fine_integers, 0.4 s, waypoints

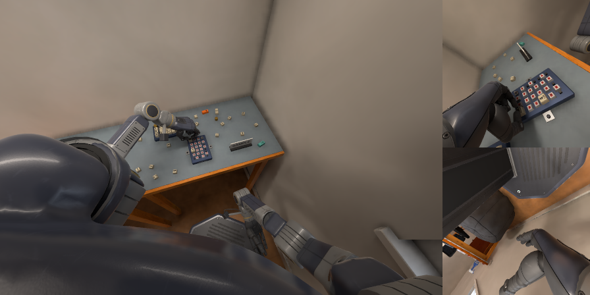R 108 -149 656, -73 -62 27, -19 -19 -96, 96, tips 15 -12 123, 21 106 124, 4 106 125, -13 107 122, -28 104 102. L 434 305 835, 0 0 -100, -66 75 0, 1, tips 17 -35 106, 19 -58 108, 7 -44 74, -10 -40 66, -21 -39 60. Base. Camera 96 25 1437, 49 18 -86, 34 -94 0
10788,-14865,65619,-6816,-14308,19056,9600,1496,-1204,12306,2111,10565,12424,395,10633,12532,-1254,10669,12163,-2815,10436,10223,43430,30493,83537,-10992,29391,-43,116,1748,-3491,10614,1857,-5843,10756,668,-4370,7404,-990,-4002,6628,-2142,-3892,5964,0,0,0

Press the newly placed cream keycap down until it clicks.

10778,-14873,65611,-6814,-14311,19051,9600,1492,-1200,12307,2113,10562,12425,393,10631,12533,-1256,10666,12164,-2816,10434,10224,43362,30491,83223,-10994,29385,-42,0,1746,-3794,10609,1962,-5053,10787,666,-4377,7422,-992,-4004,6630,-2105,-3910,5932,4,-25,2
